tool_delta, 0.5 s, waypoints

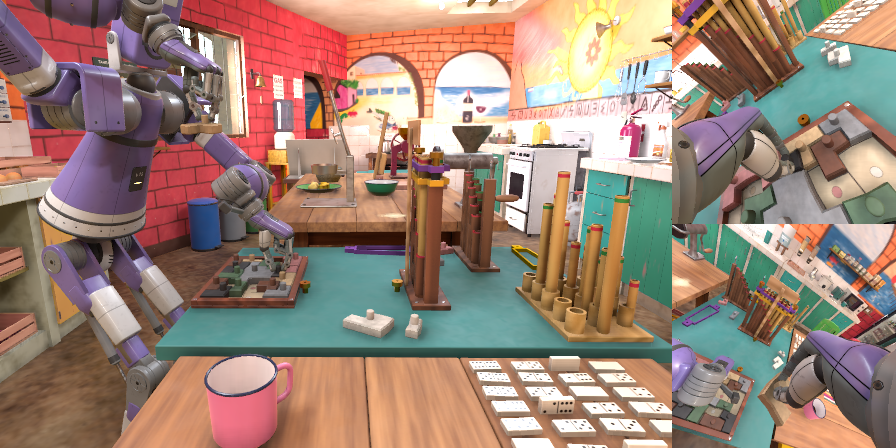R -259 -34 849, 0 100 0, 99 0 -15, 3, tips 15 33 124, 16 57 126, 7 45 63, -10 43 56. L -144 321 947, 0 100 0, -100 0 -1, 2, tips 16 -35 124, 16 -59 125, 7 -45 62, -10 -43 56. Base. Camera 1128, 0 22 97, 100 1 0

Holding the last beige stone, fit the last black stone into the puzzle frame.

R500500499500500500497t502512497i502488496 L500501506500500500498t500490497i501510497 B500500500
